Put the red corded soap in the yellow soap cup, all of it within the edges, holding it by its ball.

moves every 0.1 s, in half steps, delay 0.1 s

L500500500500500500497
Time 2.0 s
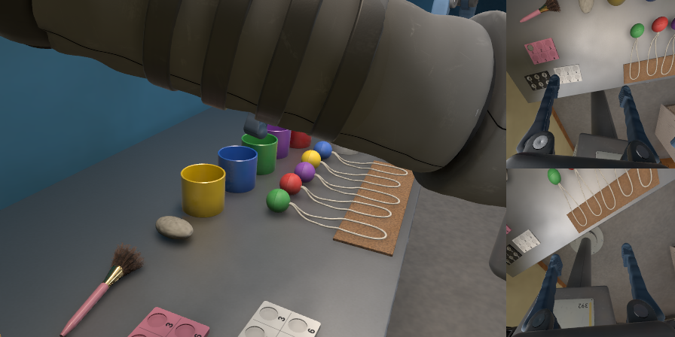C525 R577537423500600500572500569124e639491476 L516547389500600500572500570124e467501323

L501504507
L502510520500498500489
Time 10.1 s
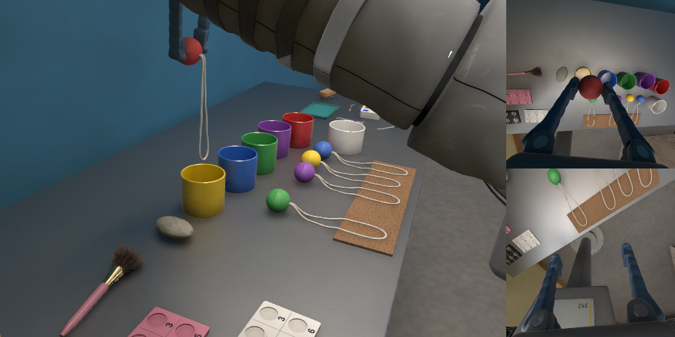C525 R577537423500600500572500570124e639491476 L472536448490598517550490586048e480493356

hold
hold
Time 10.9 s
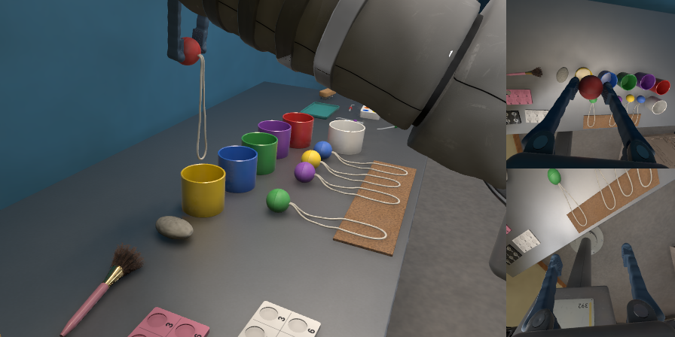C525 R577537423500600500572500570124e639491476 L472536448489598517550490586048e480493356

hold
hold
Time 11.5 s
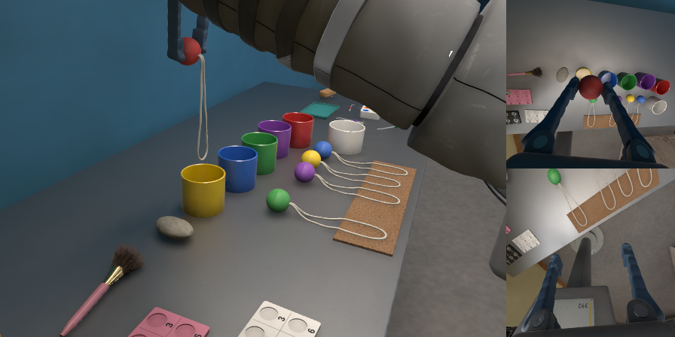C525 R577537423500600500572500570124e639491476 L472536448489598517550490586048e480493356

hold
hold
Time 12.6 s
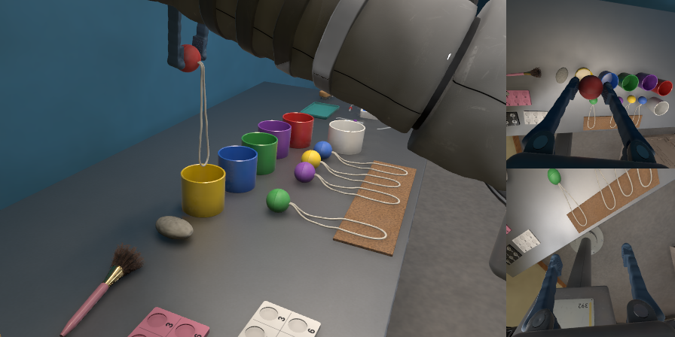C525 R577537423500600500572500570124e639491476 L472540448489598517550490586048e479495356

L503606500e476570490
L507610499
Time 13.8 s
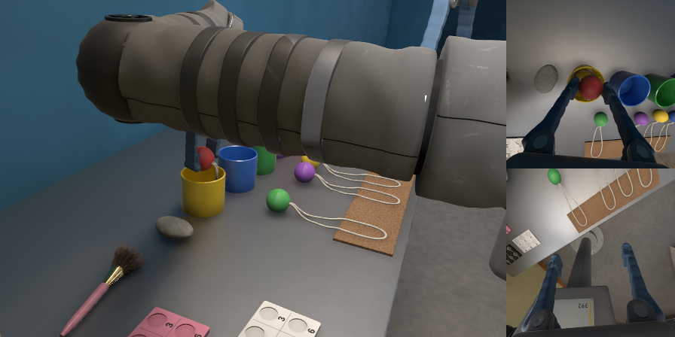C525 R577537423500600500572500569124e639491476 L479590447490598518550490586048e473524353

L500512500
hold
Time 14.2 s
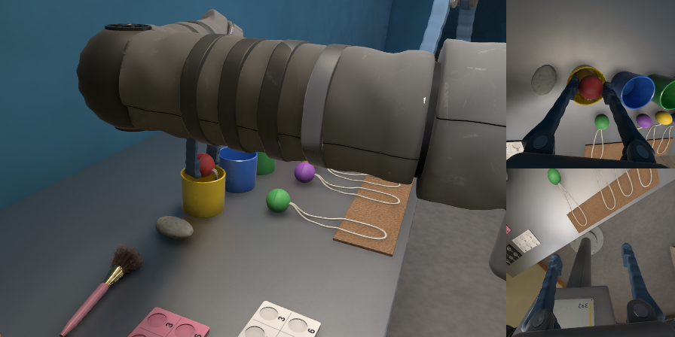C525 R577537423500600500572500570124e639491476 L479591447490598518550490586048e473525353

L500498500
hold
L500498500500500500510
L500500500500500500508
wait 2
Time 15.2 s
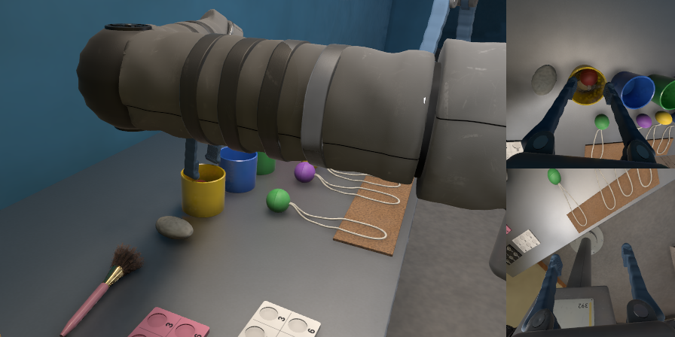C525 R577537423500600500572500570124e639491476 L479591447490598518550490586056e473525353

L501476499500500500510
L504450493
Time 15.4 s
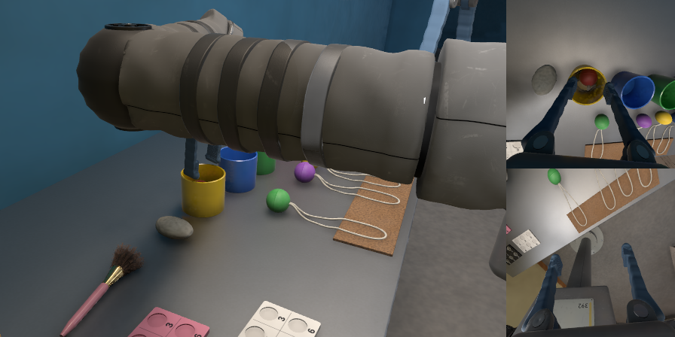C525 R577537423500600500572500570124e639491476 L479591447490598518550490586056e473524353

L509426486500500500537e496464490
L516402473497500500500e495450483
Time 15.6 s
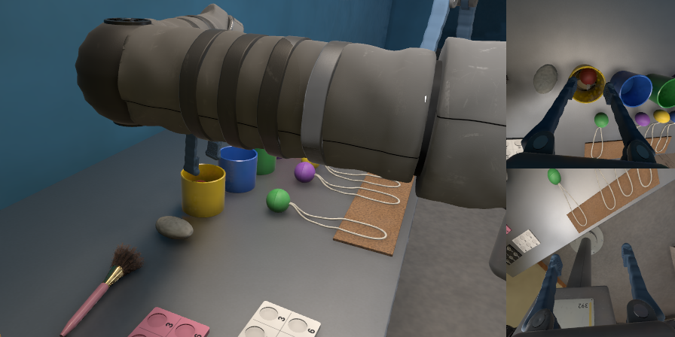C525 R577537423500600500572500570124e639491476 L479588446490598518550490586056e473523352

L523392461496500499540
L526392455494500497531
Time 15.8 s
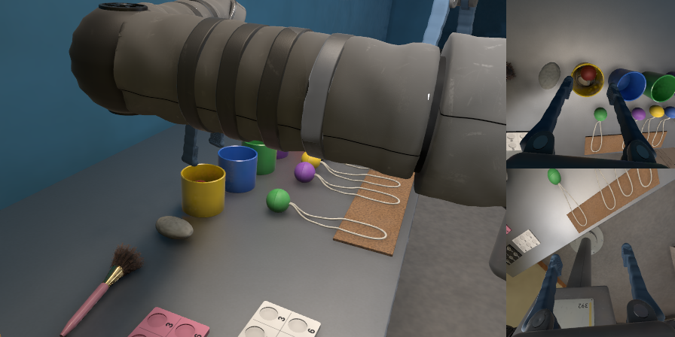C525 R577537423500600500572500570124e639491476 L480578444490598518550490586098e472517350

L526400455494500497523
L520422464494500497500
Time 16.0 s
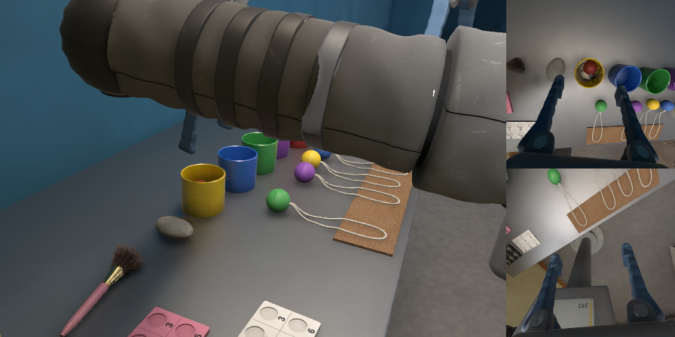C525 R577537423500600500572500570124e639491476 L483569440490598516550491586122e471511348

L516446473
L507470485
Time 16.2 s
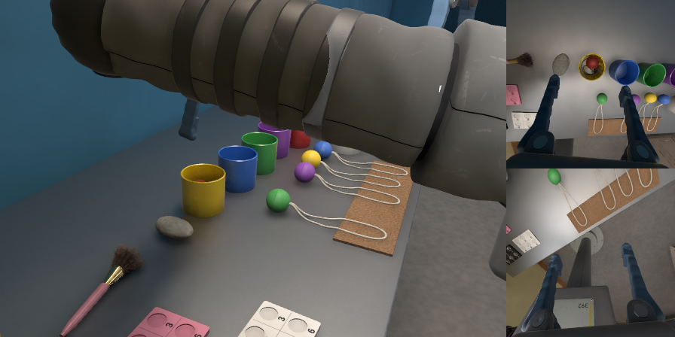C525 R577537423500600500572500569124e639491476 L484563437491598515550491586124e471508346

hold
hold
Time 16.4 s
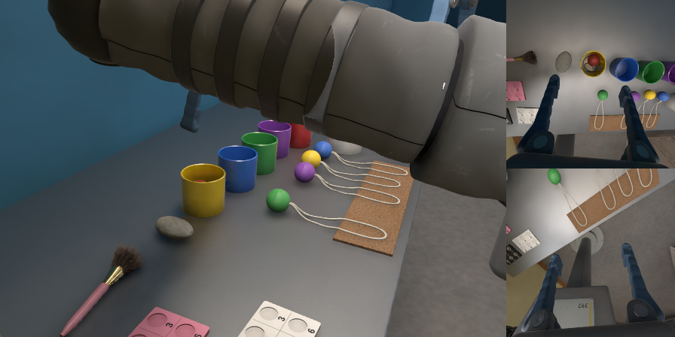C525 R577537423500600500572500569124e639491476 L485560436491599515550492586124e471507346

hold
hold
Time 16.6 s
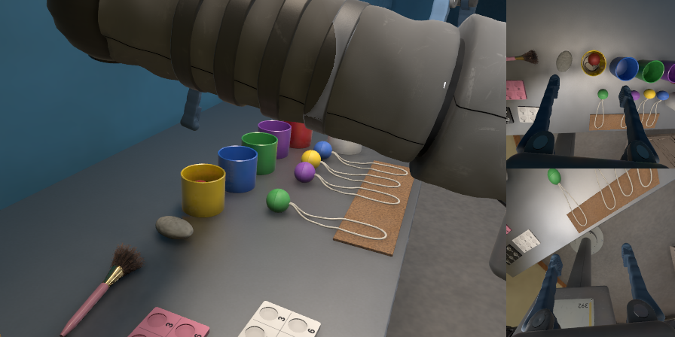C525 R577537423500600500572500569124e639491476 L485560436491599515550492586124e471507346

hold
hold
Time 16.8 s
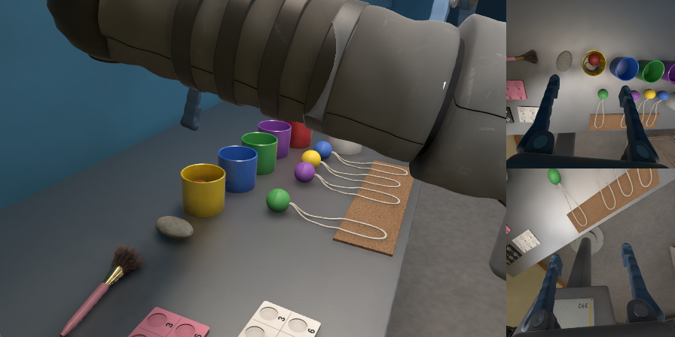C525 R577537423500600500572500570124e639491476 L485560436491599514550492586124e471507346

hold
hold
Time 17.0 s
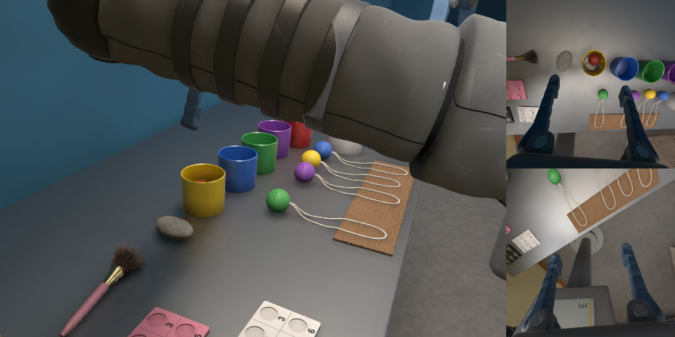C525 R577537423500600500572500570124e639491476 L485560436491599514550492586124e471507346

hold
hold
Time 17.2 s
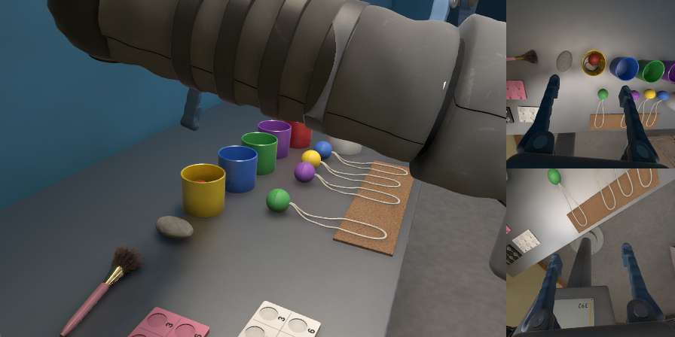C525 R577537423500600500572500570124e639491476 L485560436491599514550492586124e471507346

done
